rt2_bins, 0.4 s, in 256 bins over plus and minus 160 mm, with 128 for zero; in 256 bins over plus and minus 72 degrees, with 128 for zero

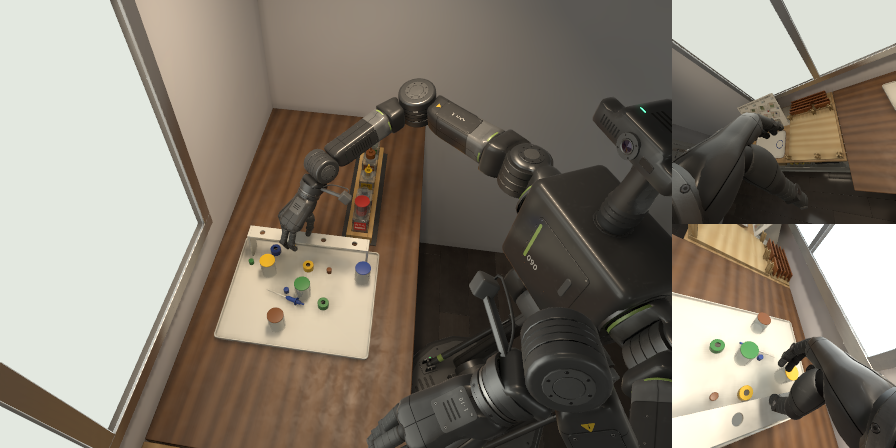R 508 -384 153, 0 -1 -100, 86 51 0, 44, tips 15 18 124, 24 76 125, 6 76 125, -10 40 66, -22 39 59. L 480 234 560, 0 0 -100, -100 0 0, 96, tips 15 12 123, 21 -106 124, 4 -106 125, -13 -107 122, -28 -104 102. Base. Camera 618 339 1154, -17 -59 -79, -96 28 0

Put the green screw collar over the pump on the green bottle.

0 119 191 100 128 128 168 139 128 128 128 128 128 128 128 128 128 128 128 128 128 128 128 128 128 128 128 128 128 0 128 128 128 128 128 128 128 128 128 128 128 128 128 128 128 128 128 128
